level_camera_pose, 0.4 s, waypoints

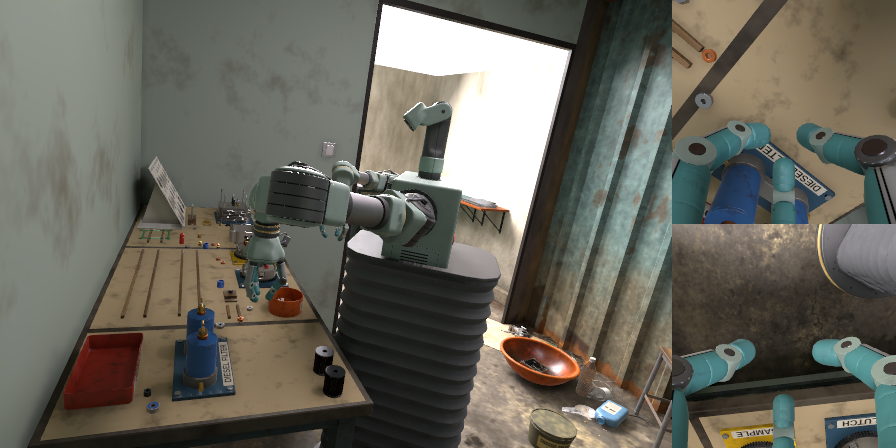R 47 418 1515, 0 100 0, -33 0 -94, 50, tips 0 -33 147, 28 17 146, -28 16 146. L -129 422 917, 0 100 0, 100 0 5, 24, tips 0 20 147, 17 -10 147, -17 -10 147. Base. Camera 550, 3 24 97, 99 -13 0
R512604629500600500467500406050t500500500i500500500m500500500 L468606479500600500600500505024t500500500i500500500m500500500 B500500500

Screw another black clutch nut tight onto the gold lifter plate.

R512605629500600500467500406050 L460597467500600500587500549024
